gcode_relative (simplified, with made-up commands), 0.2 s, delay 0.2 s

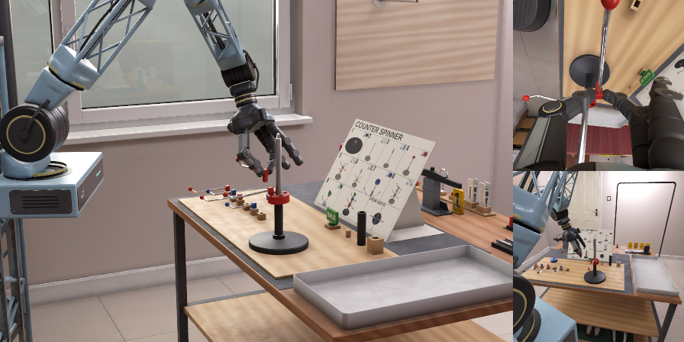R 608 246 198, 24 -29 -92, 80 61 2, 8, tips 0 -16 175, 30 102 174, 0 15 177, -30 99 175. Base. Camera 564 -1870 702, 1 97 -24, 100 -1 -1

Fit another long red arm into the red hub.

G91 G1 X7.7 Y-21.6 Z-2.3 A0.2 B-0.7 C-3.5 S0.0
